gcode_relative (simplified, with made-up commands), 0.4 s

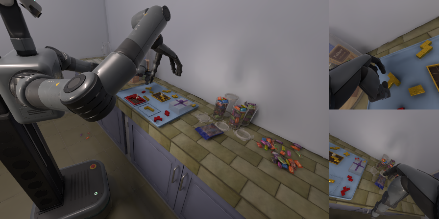R 566 -205 1119, 1 0 -100, 100 0 1, 96, tips 17 -11 123, 29 104 124, 6 105 125, -18 105 121. L 710 357 814, -1 1 -100, -74 -68 0, 11, tips 18 -27 108, 26 -66 110, 6 -44 74, -13 -40 67. Base. Camera 257 -792 1345, 41 74 -54, 90 -44 8

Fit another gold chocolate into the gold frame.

T2 G91 G1 X-4.5 Y6.3 Z-13.5 A0.0 B-0.3 C23.1 S11.6
